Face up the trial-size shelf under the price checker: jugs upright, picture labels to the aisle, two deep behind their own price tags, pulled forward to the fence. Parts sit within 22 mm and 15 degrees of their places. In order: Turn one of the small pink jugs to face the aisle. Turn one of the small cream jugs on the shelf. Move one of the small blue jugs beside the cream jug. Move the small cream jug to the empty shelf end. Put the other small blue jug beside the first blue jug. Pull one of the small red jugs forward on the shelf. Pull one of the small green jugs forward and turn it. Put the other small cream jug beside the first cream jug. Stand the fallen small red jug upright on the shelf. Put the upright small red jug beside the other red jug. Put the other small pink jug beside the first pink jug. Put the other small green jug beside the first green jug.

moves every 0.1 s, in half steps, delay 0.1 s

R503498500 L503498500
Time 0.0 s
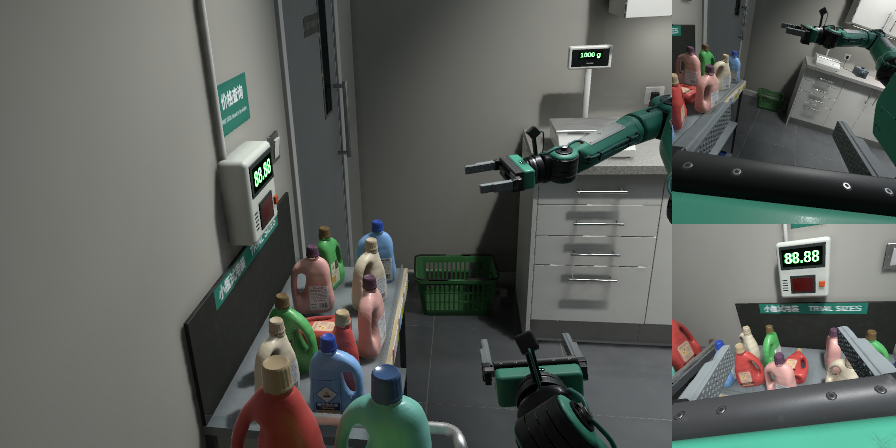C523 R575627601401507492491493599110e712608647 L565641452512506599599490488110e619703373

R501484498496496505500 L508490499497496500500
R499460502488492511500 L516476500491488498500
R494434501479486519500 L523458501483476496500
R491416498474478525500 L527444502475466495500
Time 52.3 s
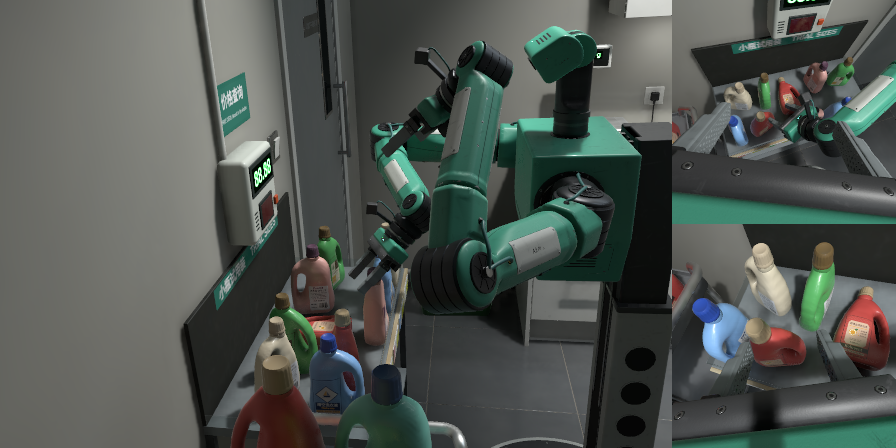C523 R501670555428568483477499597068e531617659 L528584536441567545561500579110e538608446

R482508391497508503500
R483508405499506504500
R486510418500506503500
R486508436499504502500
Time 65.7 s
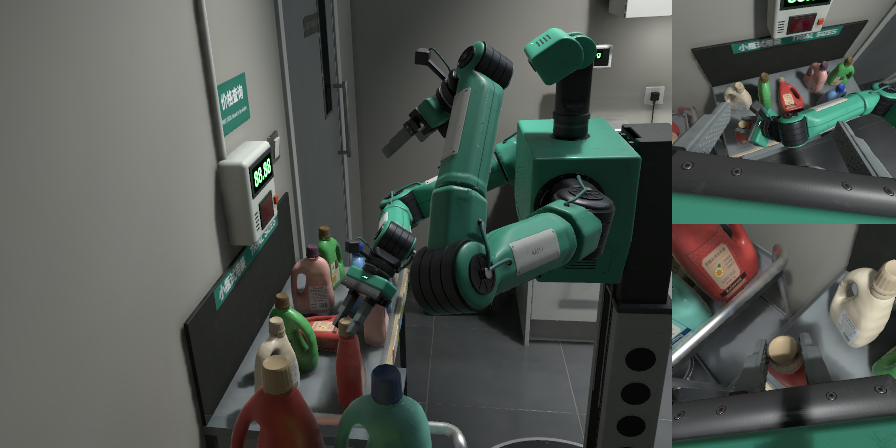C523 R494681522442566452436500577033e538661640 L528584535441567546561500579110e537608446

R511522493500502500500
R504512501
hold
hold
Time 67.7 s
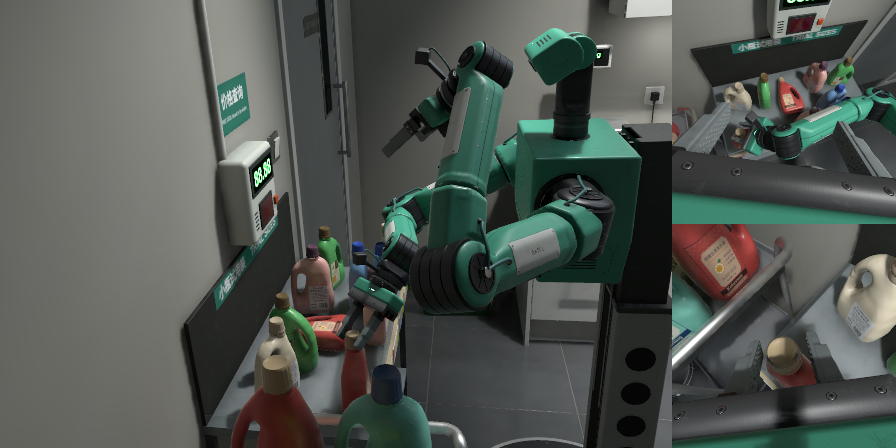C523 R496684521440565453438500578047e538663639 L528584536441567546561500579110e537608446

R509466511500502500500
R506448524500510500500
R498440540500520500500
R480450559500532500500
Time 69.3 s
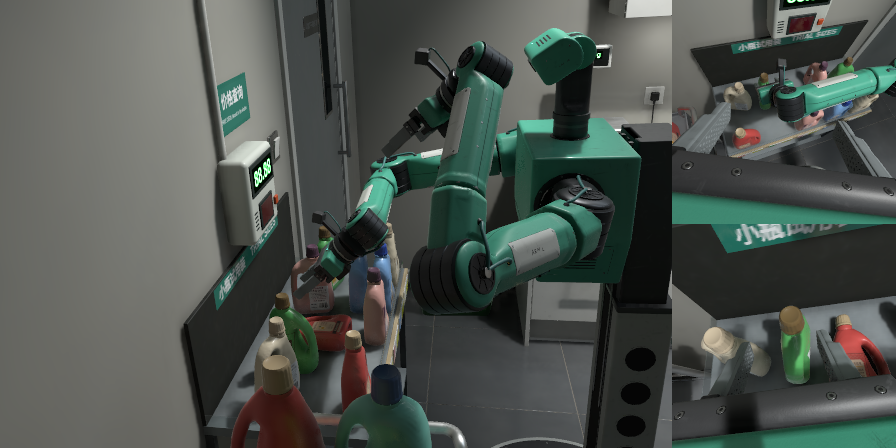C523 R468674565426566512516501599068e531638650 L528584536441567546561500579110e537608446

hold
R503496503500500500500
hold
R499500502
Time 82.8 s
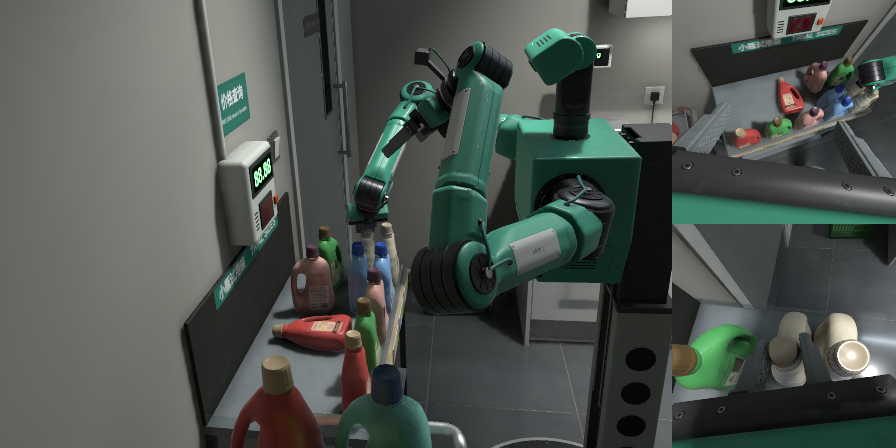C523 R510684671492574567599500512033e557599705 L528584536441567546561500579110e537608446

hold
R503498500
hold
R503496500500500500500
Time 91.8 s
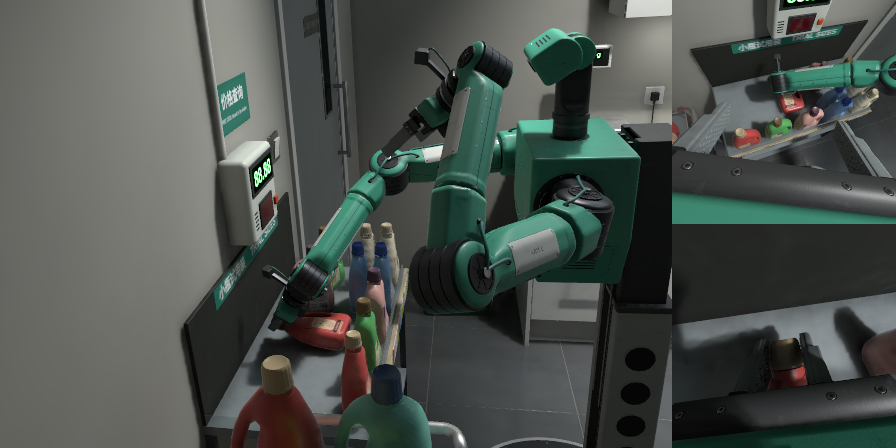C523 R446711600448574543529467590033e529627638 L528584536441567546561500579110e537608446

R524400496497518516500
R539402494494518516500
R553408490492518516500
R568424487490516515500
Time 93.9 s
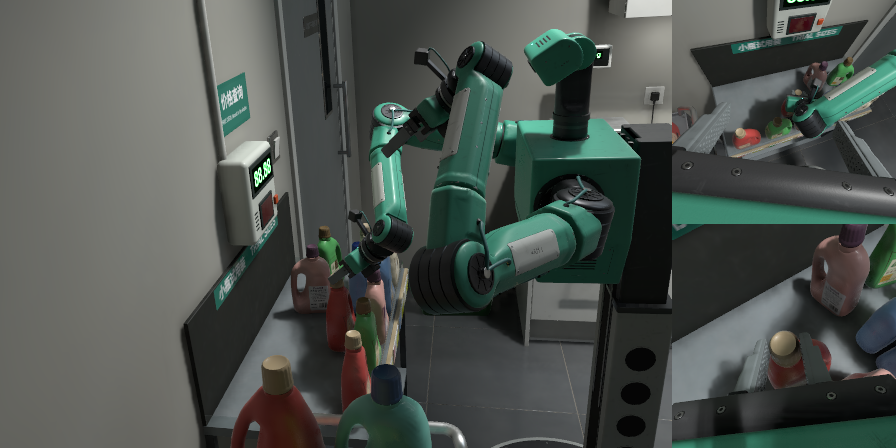C523 R489681589436565541555501584033e532602650 L528584536441567546561500579110e537608446

hold
R503498500500500500540
R502498501500500500540
R503500503500500500535
R503500503
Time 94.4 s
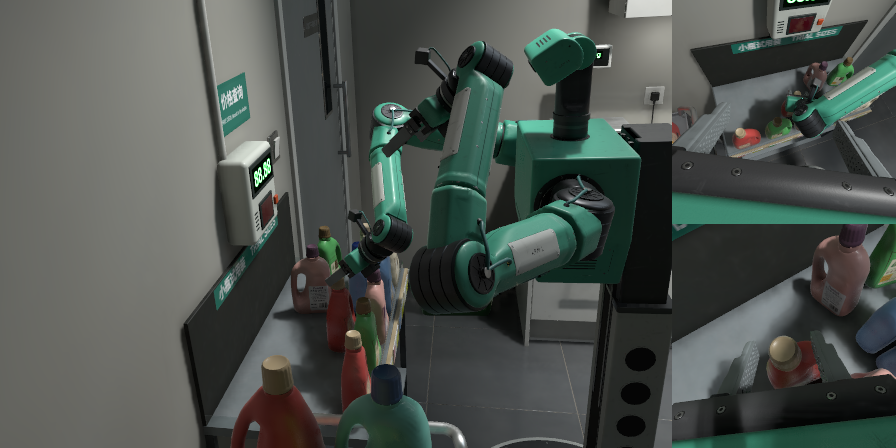C523 R489680589436565541555501584067e532602650 L528584536441567546561500579110e537608446

hold
hold
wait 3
R503500503501500498500
hold
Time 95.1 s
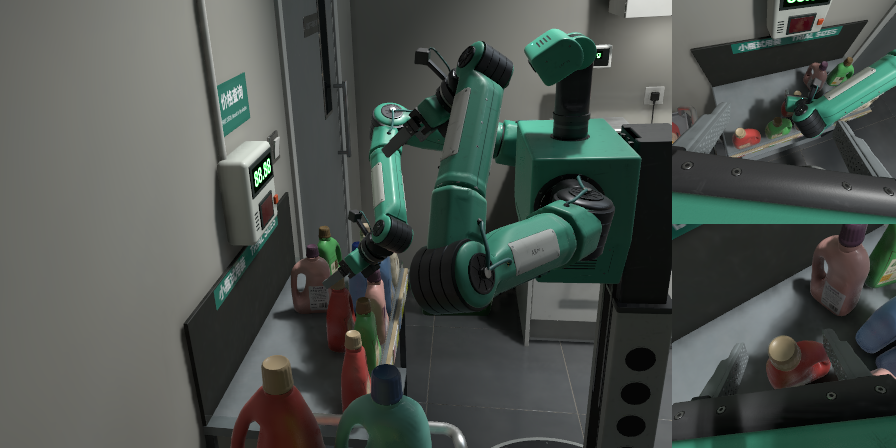C523 R489681589436565541555501584080e532602650 L528584536441567546561500579110e537608446

hold
R502498501500498500500
R502502501498488499500
R500506503497476497500
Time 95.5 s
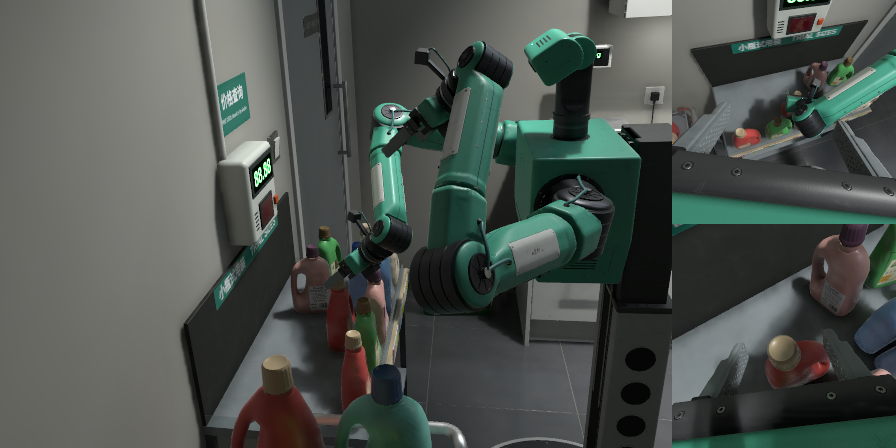C523 R489681589436566539552500586080e532602651 L528584536441567546561500579110e537608446

R499506502497462495500
R498504499497450495500
R498502496495444493500e517484564
R498502496496442492500
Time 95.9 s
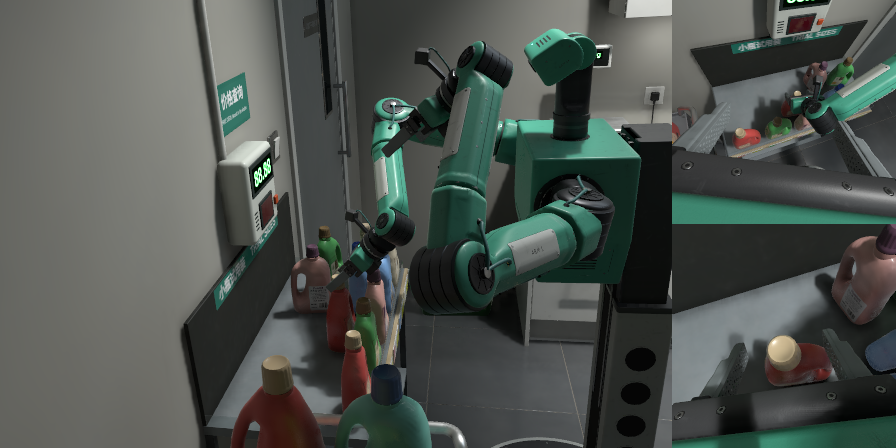C523 R488683589430570516522500598080e534600662 L528584536441567546561500579110e537608446

R498500496498442493500
R501502496498446493480e522490558
R501500496499454494500
R501498498499462494500
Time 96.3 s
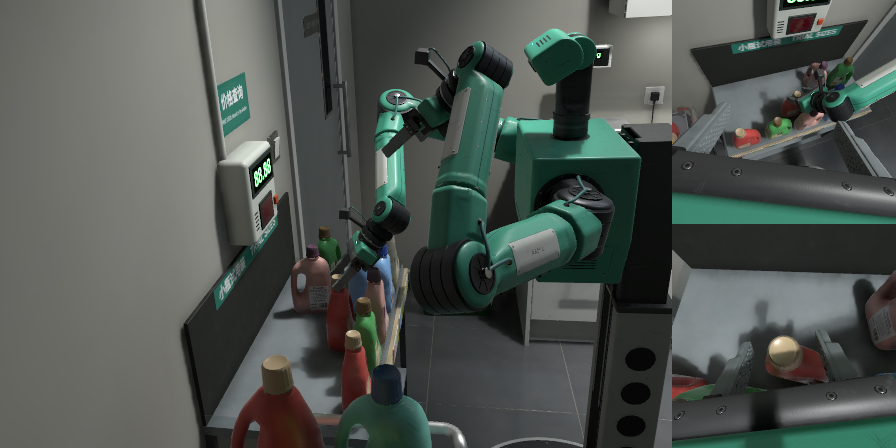C523 R488684588432573491487500599060e538598672 L528584536441567546561500579110e537608446

R501500498501470496500
R502500501500478497460e508492515
R503498500498488499460
R502496501498496499461
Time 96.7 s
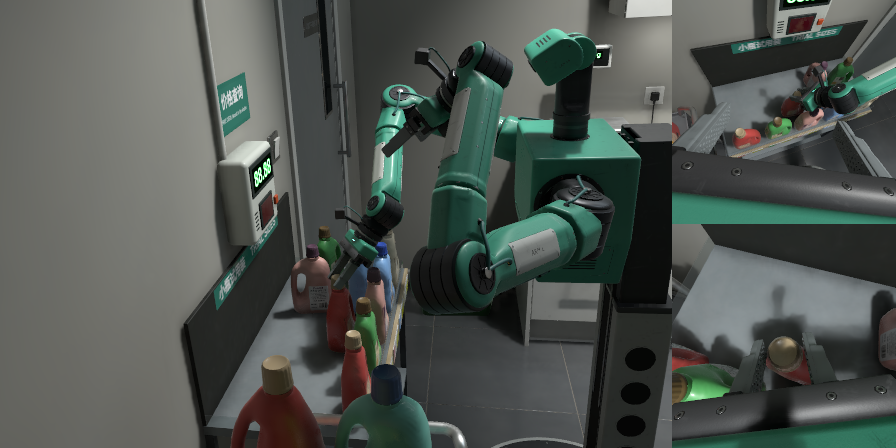C523 R488684587438575479468500595033e541596677 L528584536441567546561500579110e537608446

R502498501500500500500
hold
hold
hold
R501484493
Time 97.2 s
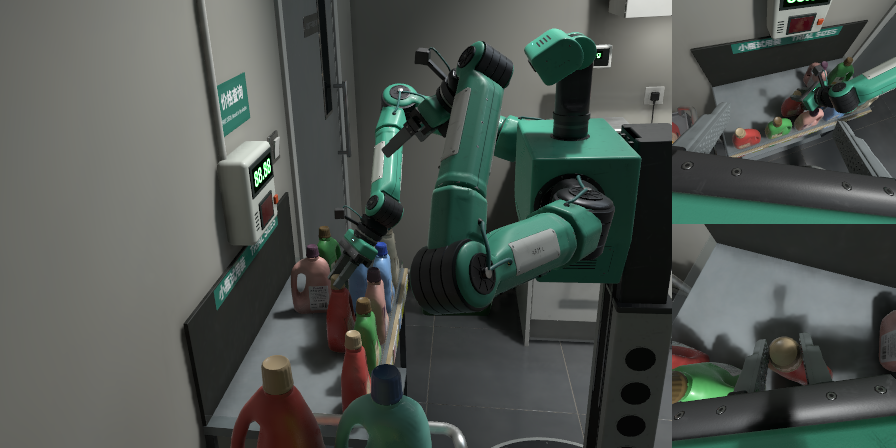C523 R487684587438575479467500594033e541595678 L528584536441567546561500579110e537608446

R497472479
R490466450499496502500e489482460
R488468424499494502500e481486435
R484476401499492502500e476494417
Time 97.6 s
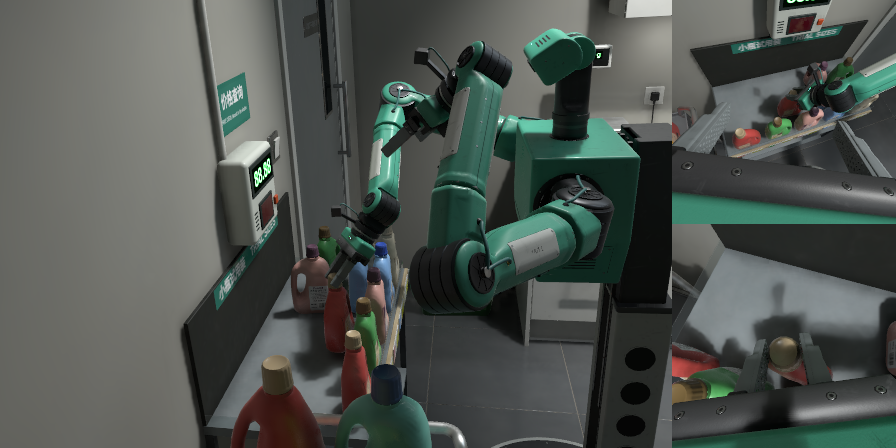C523 R485679578438575477465500594033e539592670 L528584536441567545561500579110e537608446

R481484388500492500500e473506404
R483490384500492500500e474514400
R485494383499494502500e478520398
R490496387499494502500e484522398
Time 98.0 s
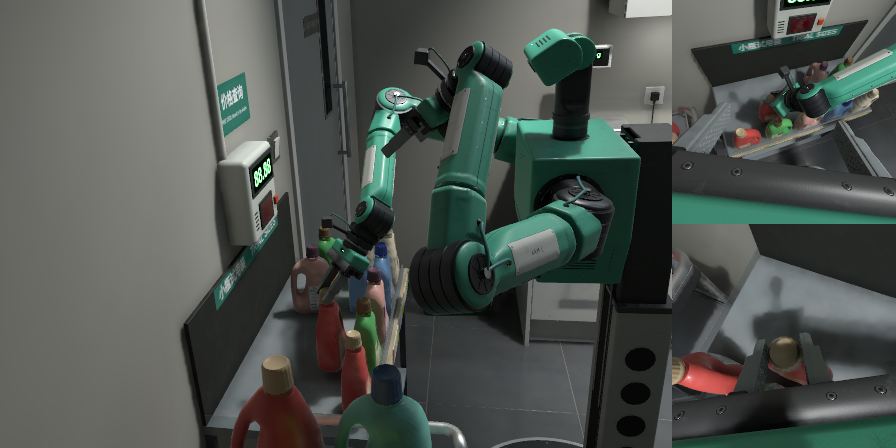C523 R481678553440575474461500592033e534594649 L528584536441567546561500579110e537608446

R496496390e489524397
R501498399500496500500e494524404
R505502410e498526412
R507508433e501522430
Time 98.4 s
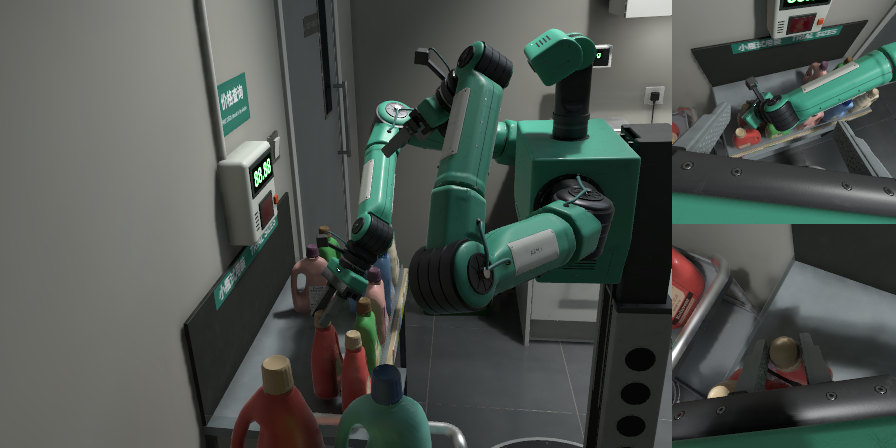C523 R479679531441576472458500591033e532599630 L528584536441567546561500579110e537608446

R511514452e500528448
R509518476e496534473
R506518492e495534491
R503510503
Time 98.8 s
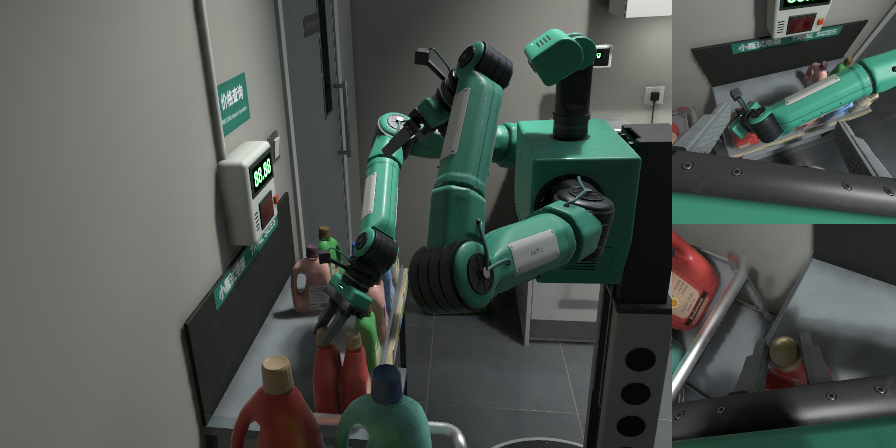C523 R481683524440575472458500591033e532603624 L528584536441567546561500579110e537608447

hold
R505500504
hold
R503494503500500500500
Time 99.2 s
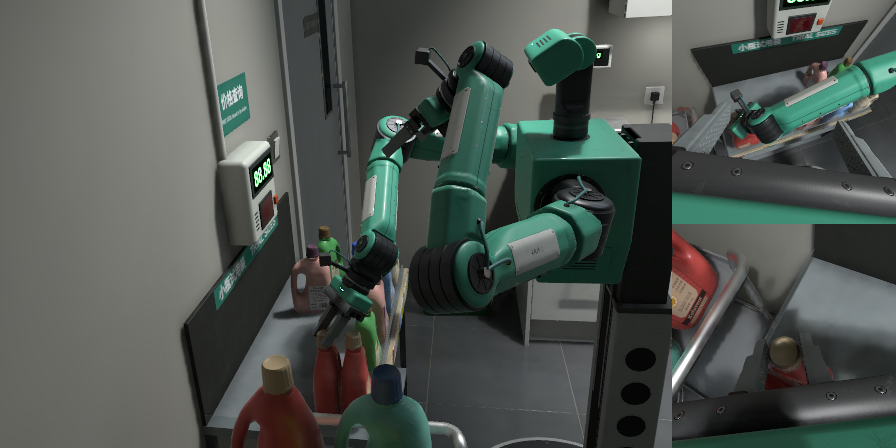C523 R481684524440575472458500591033e532605624 L528584536441567546561500579110e537608447

hold
hold
hold
hold
R503498500500500500514
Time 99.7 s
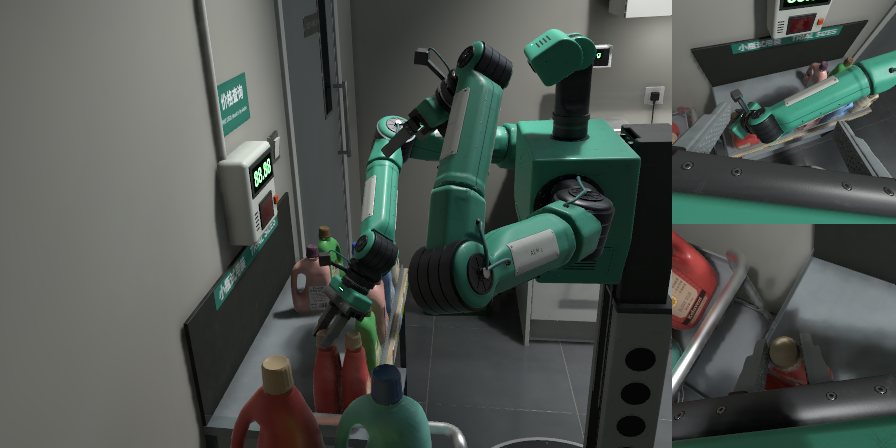C523 R481684524440575472458500591033e532605624 L528584536441567546561500579110e537608447

hold
R503498503
hold
hold
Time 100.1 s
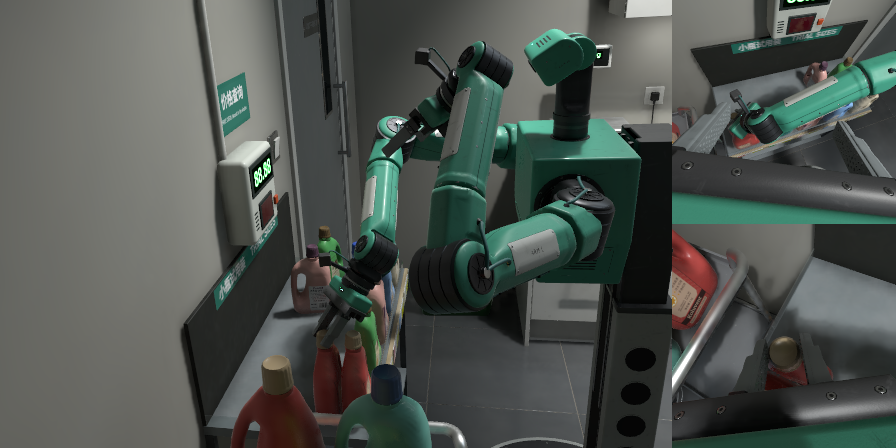C523 R481684524440575472458500591035e532605624 L528584536441567546561500579110e537608447

hold
R504492501
R509476505
R514456514500498500500
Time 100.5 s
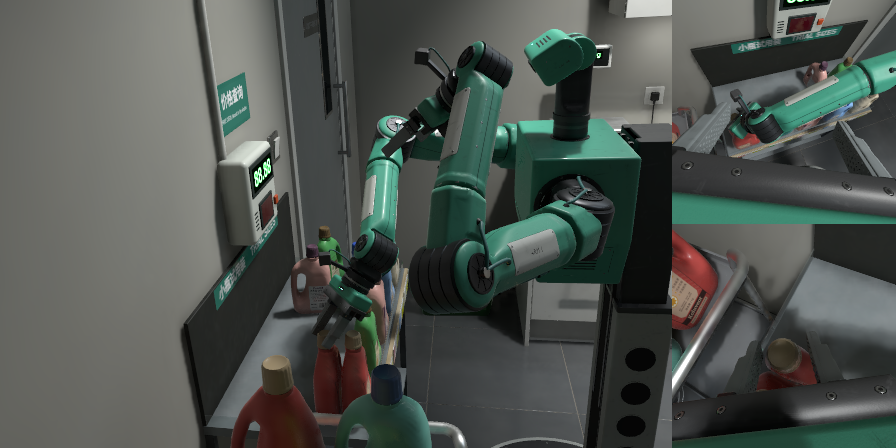C523 R481683524440575472458500591047e532605624 L528584536441567546561500579110e537608447

R516438537500492500500
R516434563500486500500e505450575
R509442589500478500500e508454606
R502456606499474502521e512464622
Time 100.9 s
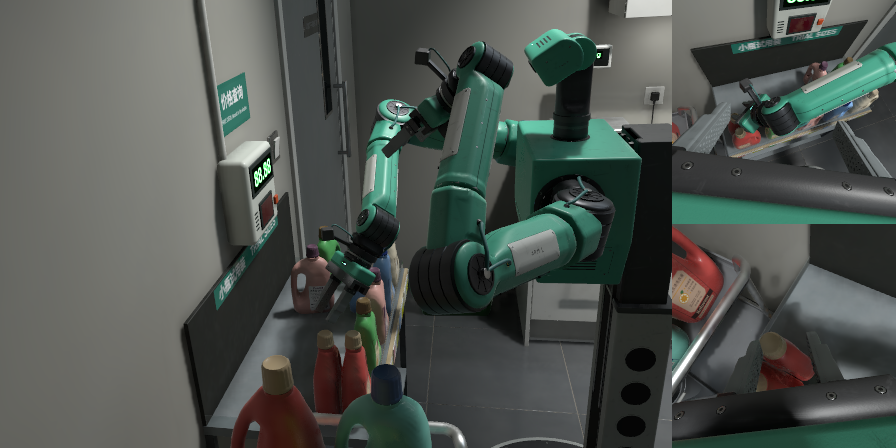C523 R484670536443575467450500586047e533594639 L528584536441567546561500579110e537608447

R500466615499472502500e519474630
R499474617500470500500e527482627
R496478617500470500500e534488622
R493480617500472500500e539494619
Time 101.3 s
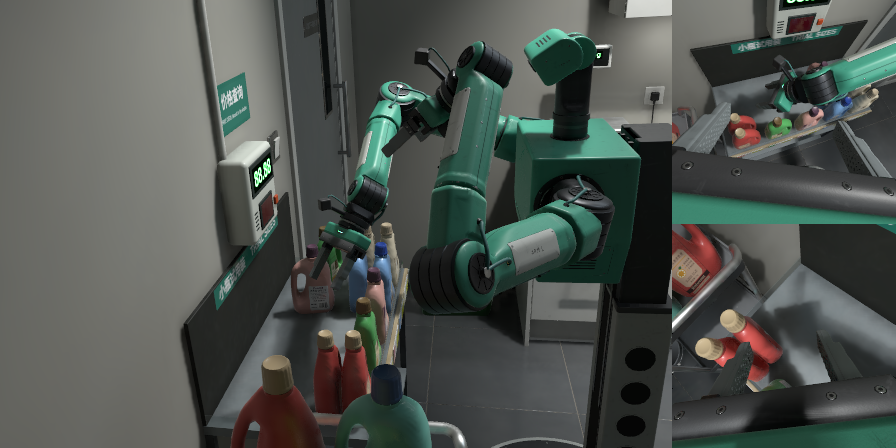C523 R483665559451575456433500574068e539589666 L528584536441567546561500579110e537608446

R493484611500472500500e540504609
R494490604499474502500e539518600
R493494601499474502500
R494498597500476500500
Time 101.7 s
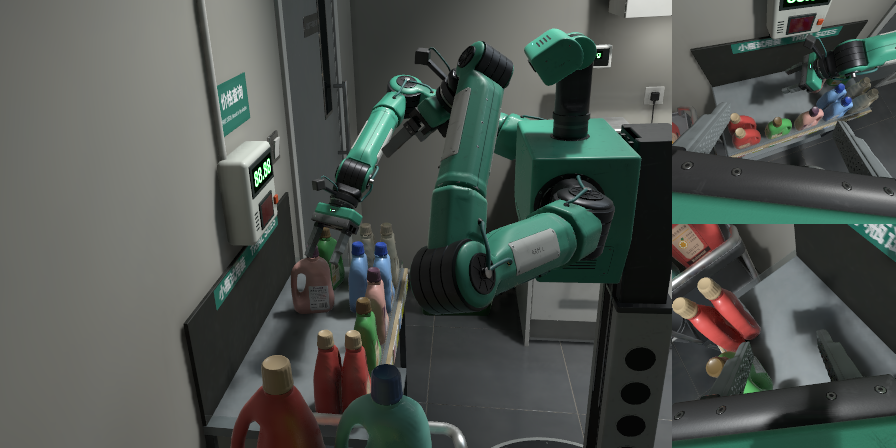C523 R481663579459575448422500562068e545590683 L528584536441567546561500579110e537608446

R492500597500474500500
R490504599502474501500
R491508607502472501500
R490512612500470503500
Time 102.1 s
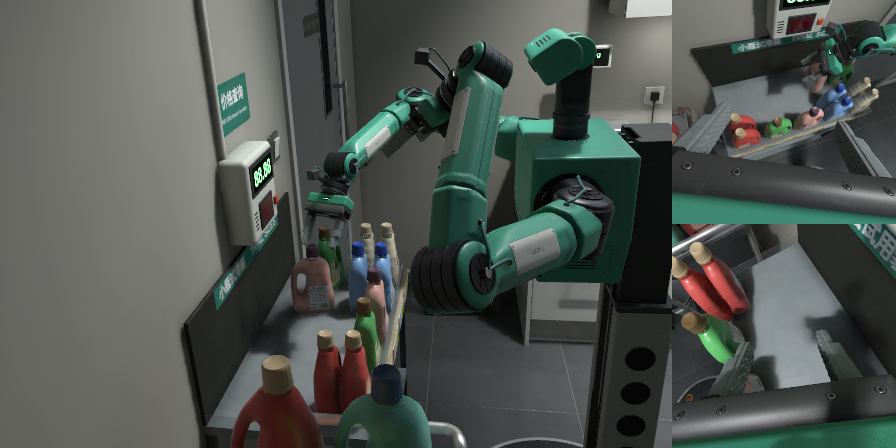C523 R479664602471576441411500545068e555606705 L528584536441567546561500579110e537608446

R492514613499470502500e536562548
R490518614499472502500e533550538
R490518609499474502500
R489518600502476501500
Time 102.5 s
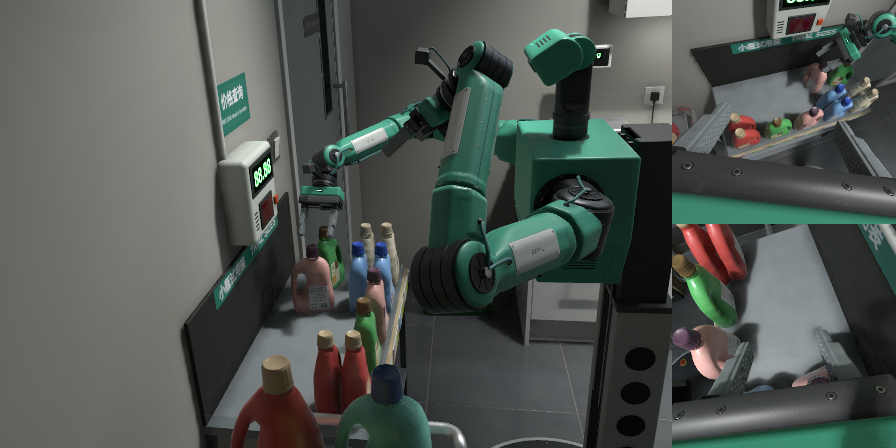C523 R476668626483575436403500526068e563617714 L528584536441567546561500579110e537608446

R491516586502478501500
R493516570502482501500
R495514553500486500500
R495508537500490500500
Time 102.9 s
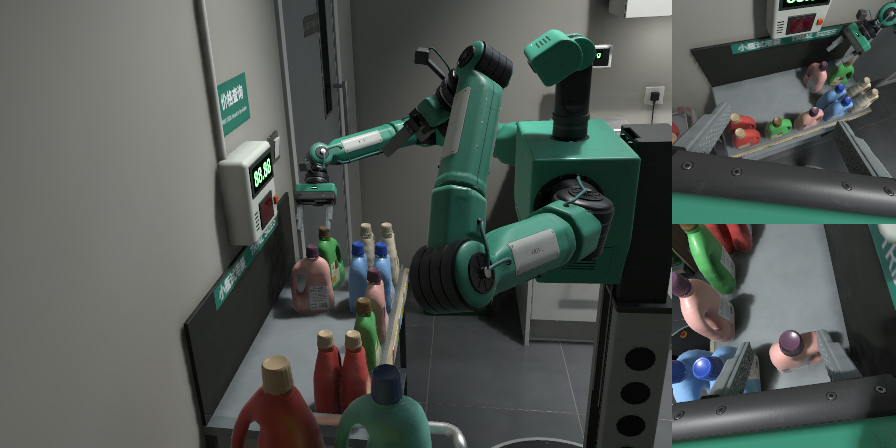C523 R474671641492575434401500513068e565622716 L528584536441567545561500579110e537608446

R500504518
hold
hold
hold
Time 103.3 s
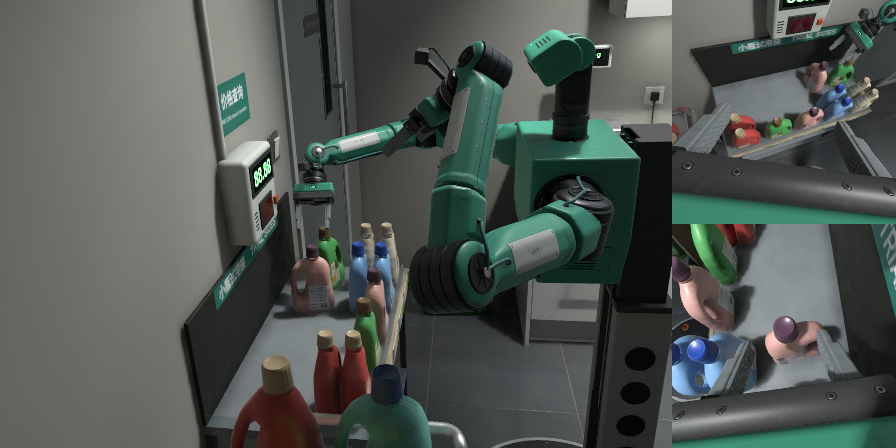C523 R474672644493575434401500510068e565623716 L528584536441567545561500579110e537608446

hold
hold
R501498498
R500498497
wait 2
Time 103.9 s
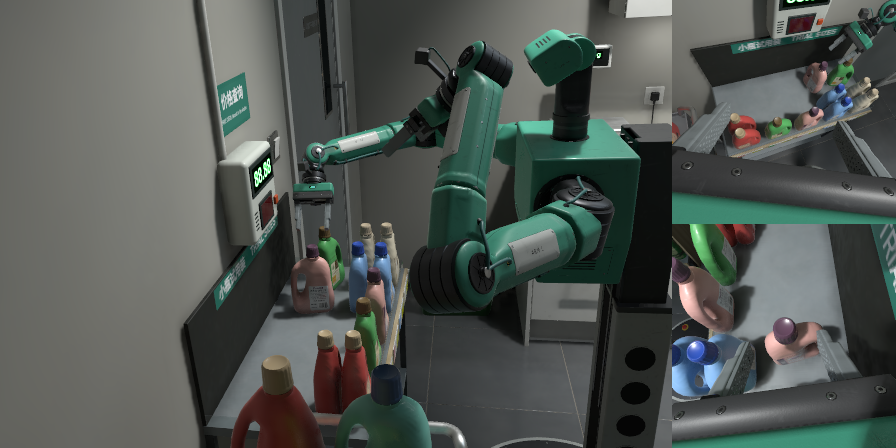C523 R474672643493575435401500511068e564623715 L528584536441567545561500579110e537608446

hold
R502520488
R501542474500500500490
R500554463
R499552460e478518479
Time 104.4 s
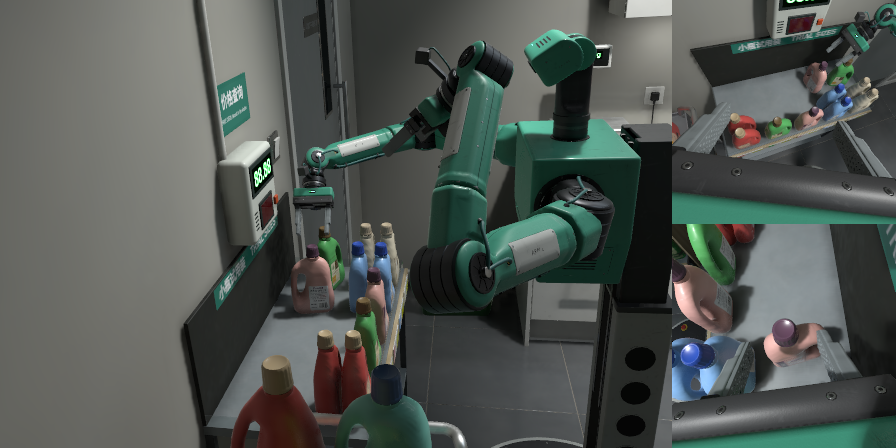C523 R474676641493575435401500510062e563625714 L529584536441567545561500579110e537608446

R498540465
R501528474
R502514488
R503502497
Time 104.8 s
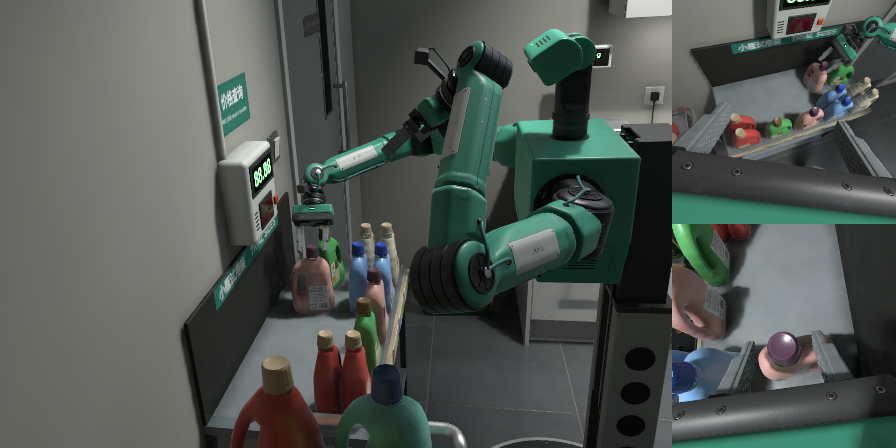C523 R473686633494575435401500510058e560628711 L528584536441567545561500579110e537608446

hold
R503496500502500501460
R503498500500500500460
R502498501500500500460
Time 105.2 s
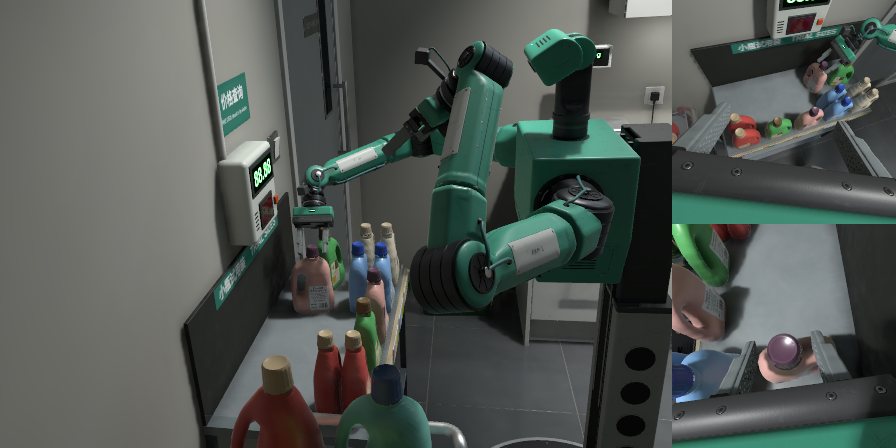C523 R473686633493576435401500510035e560628711 L528584536441567545561500579110e537608446

R502498501500500500490
R502498501500500500490
R502498501500500500490
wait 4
R503486497500508500500
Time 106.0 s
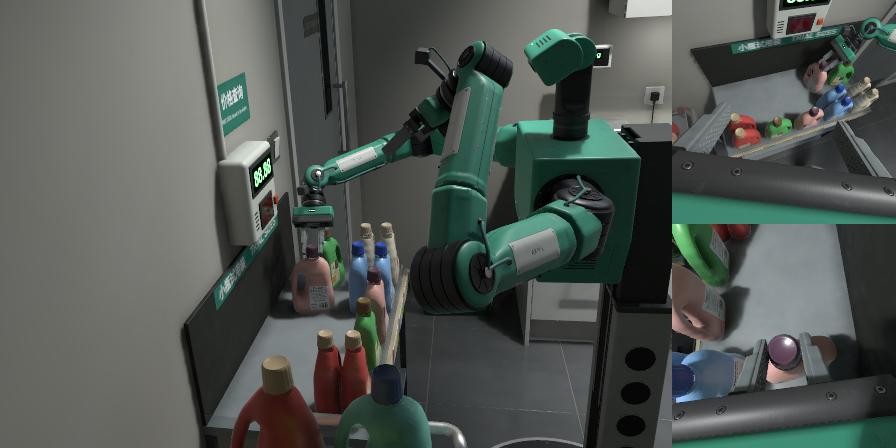C523 R473686633493575435401500510033e560628711 L528584536441567545561500579110e537608446

R504476493500516500500
R506470484500530500500
R508474475500542500500
R510478472500548500500
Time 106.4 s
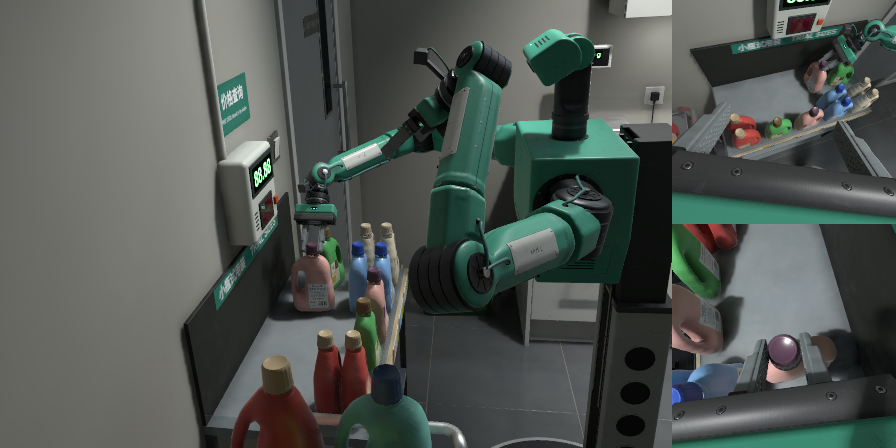C523 R473683631483576437403500526033e562625713 L528584536441567545561500579110e537608446

R513484472498550499500
R513490472498544499500
R515494473498540499500
R515494476500536497500
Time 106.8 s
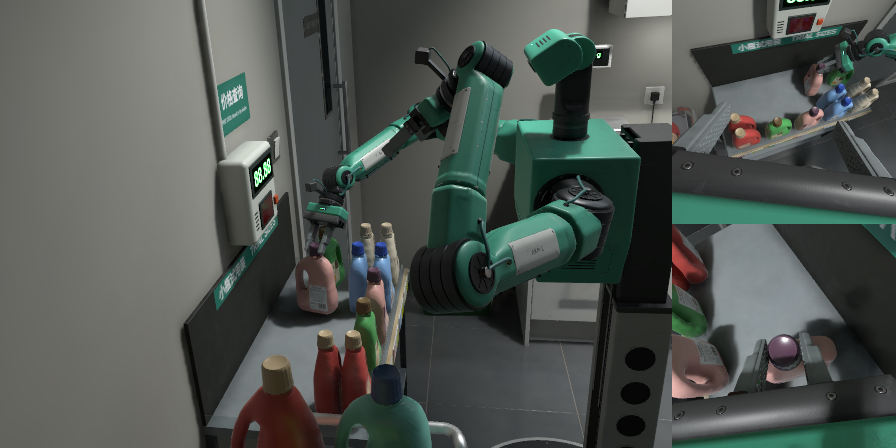C523 R475681624461575447419499559033e564613714 L528584536441567545561500579110e537608446

R516496477500532497500e484444476
R516496477501530498500e482450472
R516496477500530500500e484468476
R519496474498530499500e484492482
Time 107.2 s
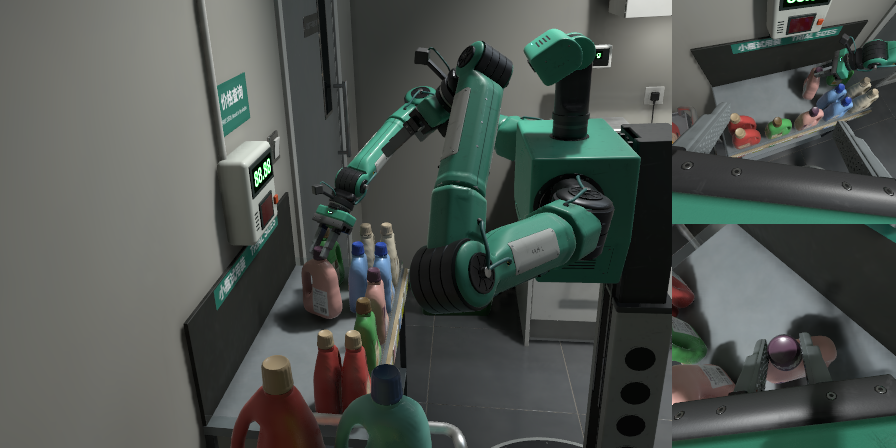C523 R477681620451576456432499574033e562604710 L528584536441567545561500579110e537608446

R520496473498534499500e482508485
R524498468498540499500
R528498463498548499500
R530498458498554499500
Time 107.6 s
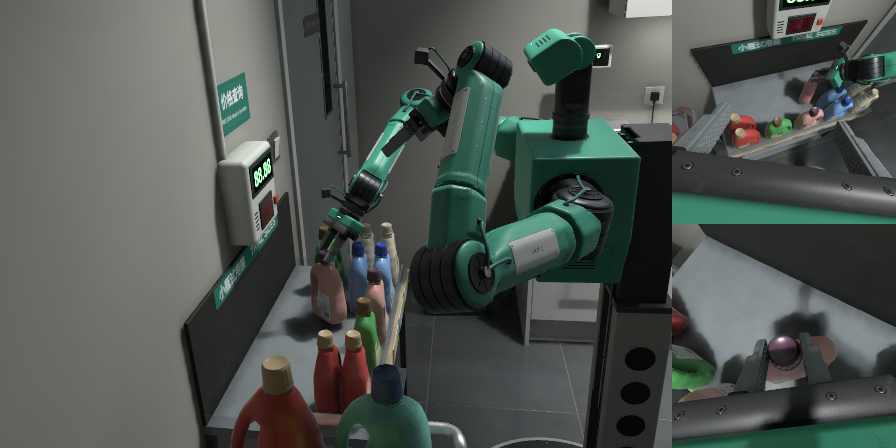C523 R482681613440576473458499591033e556606705 L528584536441567545561500579110e537608446

R532496459500558500500e446522437
R533498460498560499500e444514427
R534496463498560499500e445512420
R535498467498556499500e450516422
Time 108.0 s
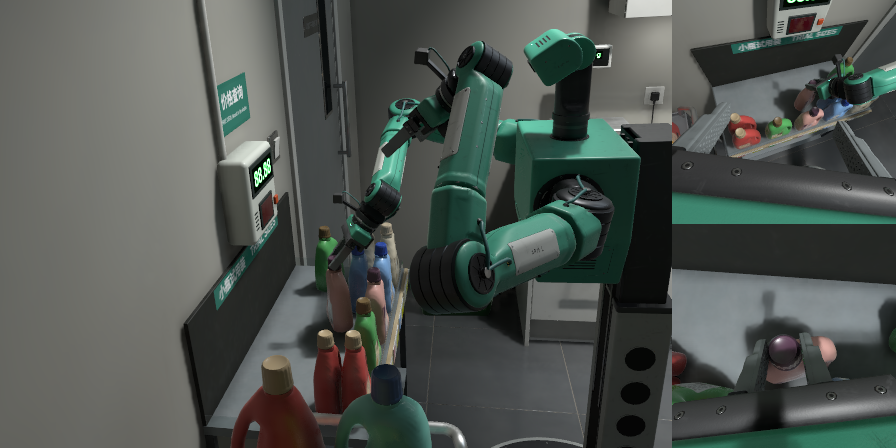C523 R488681605435576500499500600033e545609691 L528584536441567545561500579110e537608446

R536502473500548500500e458516423
R532508480500538500500e469514440
R530514486500530500500
R521518494500518500500
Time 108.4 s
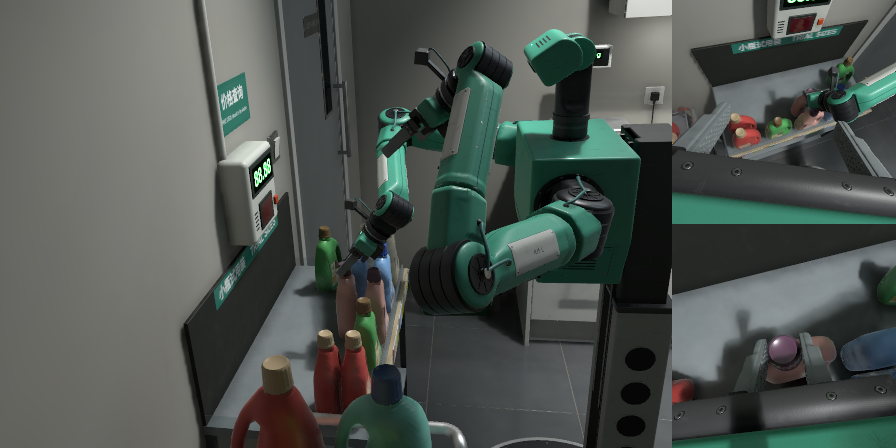C523 R493682600437575517526500597033e539612680 L528584536441567546561500579110e537608446

R513520497
R506512502
R505512504
hold
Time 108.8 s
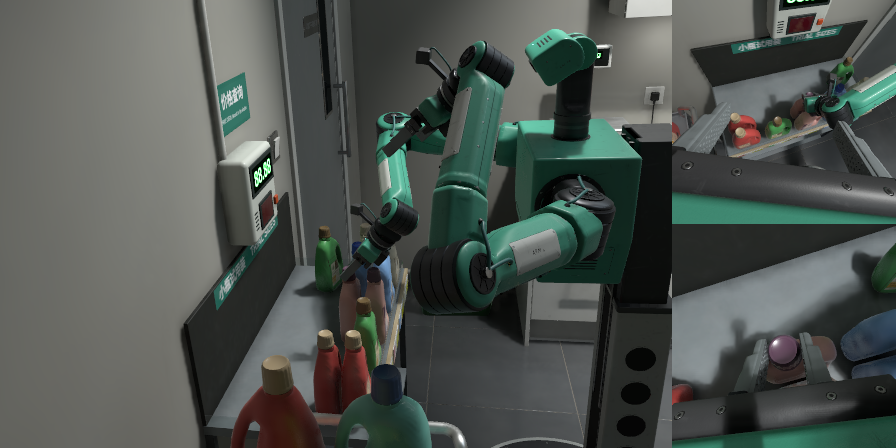C523 R495684599436574521531500595033e537614676 L529584536441567546561500579110e537608446

hold
R502496501500500500500
hold
hold
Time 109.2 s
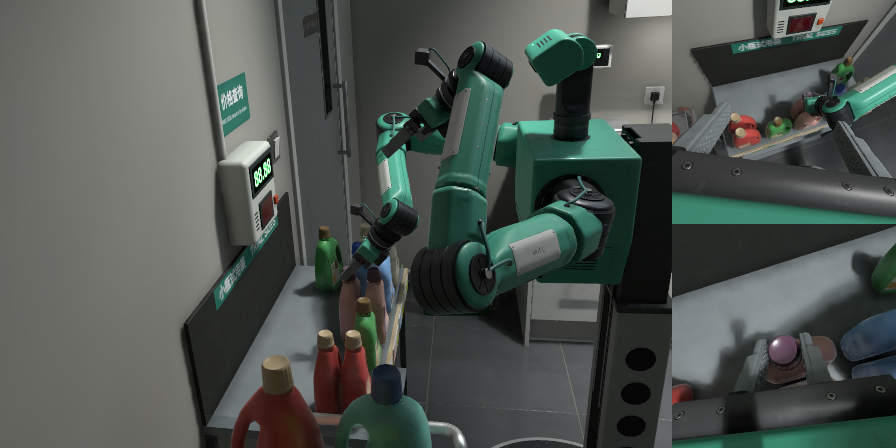C523 R495684599437574521531500595033e537614676 L528584536441567546561500579110e537608446

hold
hold
R504494501
hold
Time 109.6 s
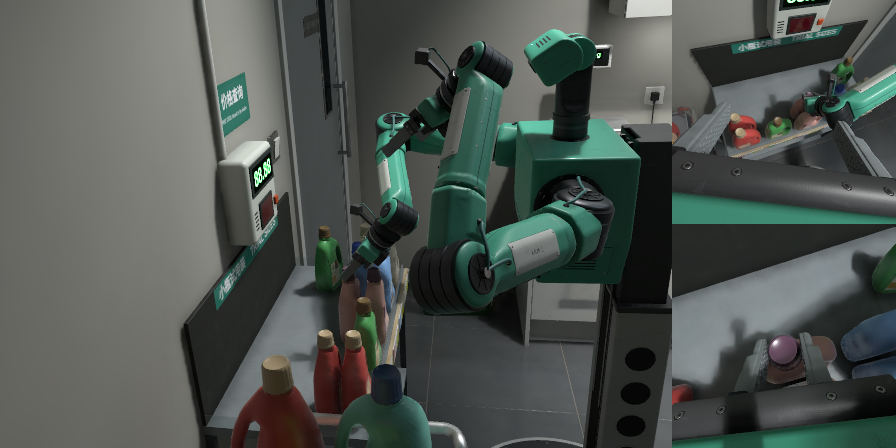C523 R495684599437574521531500595033e537614676 L528584536441567546561500579110e537608446

hold
hold
R502498501500500500514
hold
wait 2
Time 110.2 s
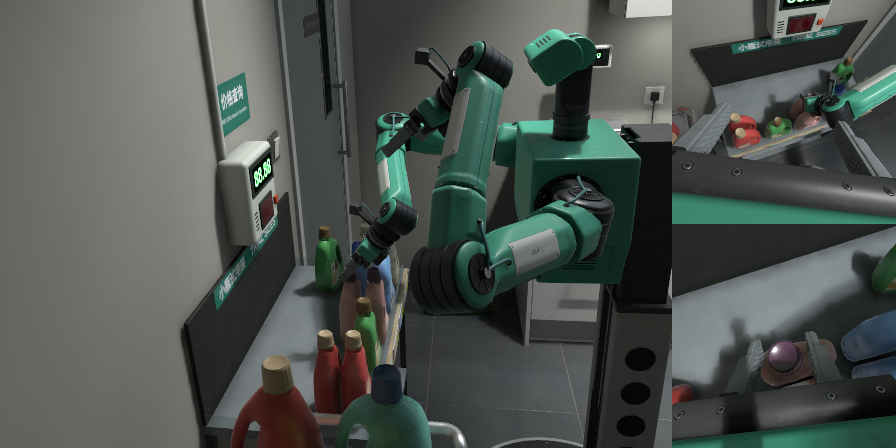C523 R495684599437575521531500595047e537614676 L528584536441567546561500579110e537608446

R504498501
R509486502498500499500
R513470503
R514452524499498502500
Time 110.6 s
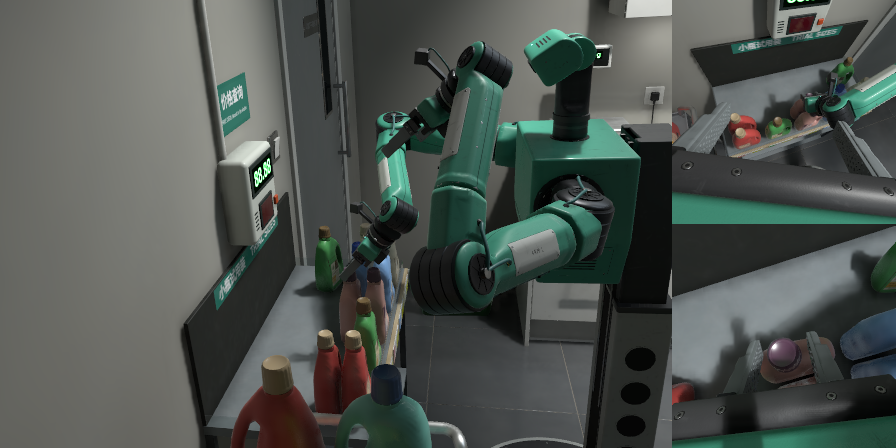C523 R496681599437575521531500595047e537613677 L528584536441567546561500579110e537608446

R512440551500494503500
R503446586501490506500e552462588
R497462610502488507521e569472610
R492482621502488507500e581486615
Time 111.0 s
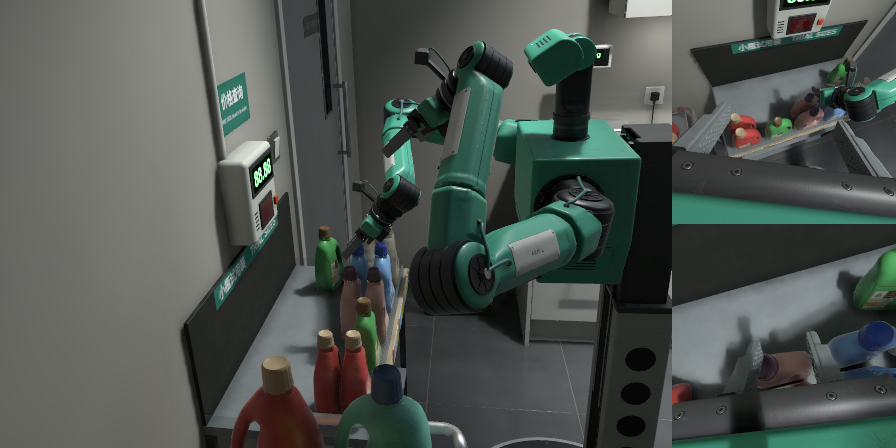C523 R496671614434573517525500597057e547606694 L528584536441567546561500579110e537608446

R491492623502486507500e593498614
R487498622501486508500e601508610
R487504622501484508500e607518600
R486508616502484507500e604518584
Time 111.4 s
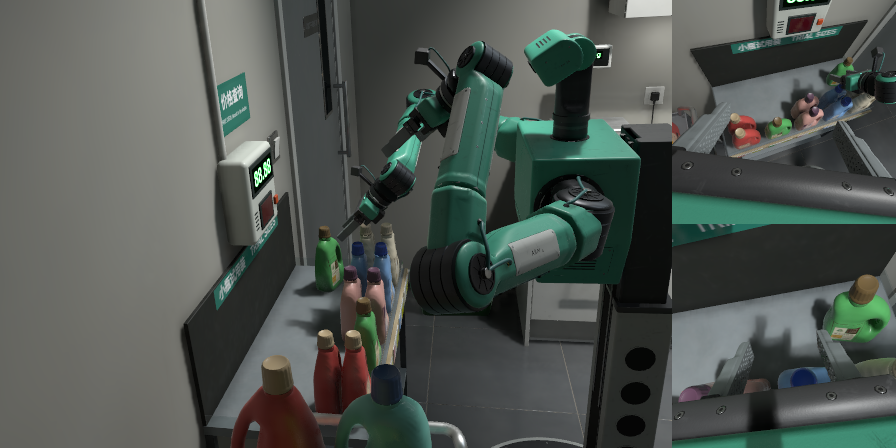C523 R494671636429570511516500599068e562606712 L528584536441567546561500579110e537608446

R486508611501484506500e603520573
R487508596501488506500e587520555
R490510583501490506500e575516544
R496508561501492506500e553510526
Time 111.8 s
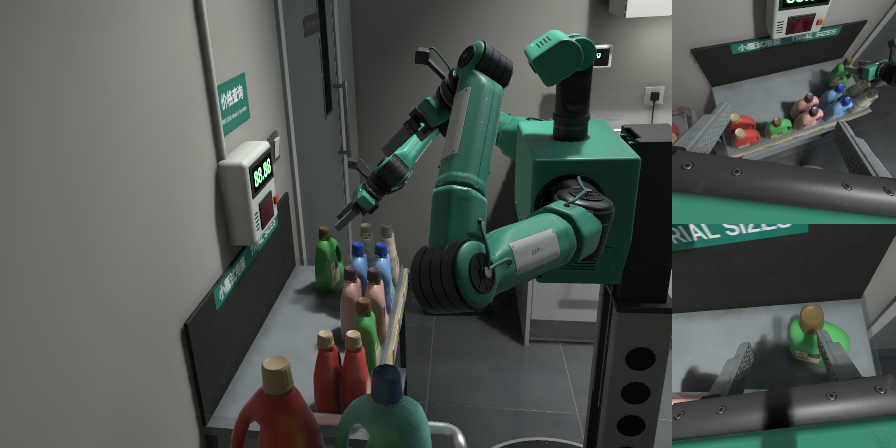C523 R491673660426567504505500600068e587611729 L528584536441567545561500579110e537608446

R498506546499494504500e540508518
R502504525
hold
hold
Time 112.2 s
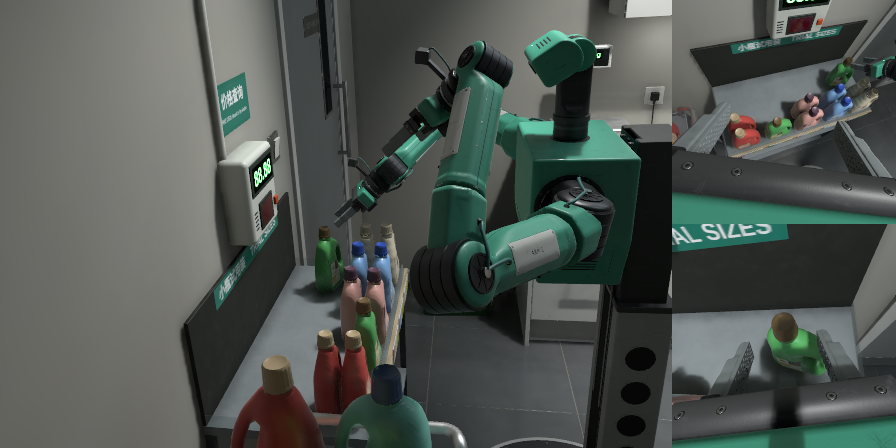C523 R490675667424565501502500600068e593612732 L528584536441567545561500579110e537609446

R501500498
R498500499
R484510500
R466522500500500500490
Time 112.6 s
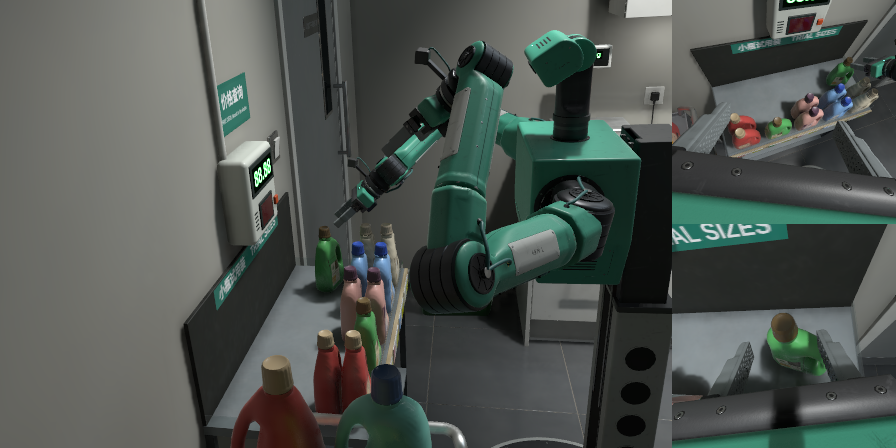C523 R489675667424565501502500600068e592612731 L529584536441567545561500579110e537609446

R453532503
R453536500
R463530500
R474520499e472506487
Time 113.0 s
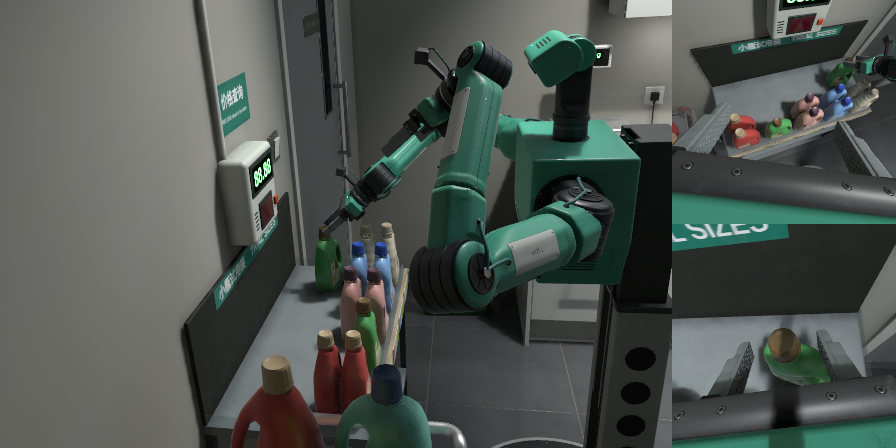C523 R479683667425566501502500600068e584615728 L528584536441567545561500579110e537609446

R487510500
hold
hold
R502496501500500500460
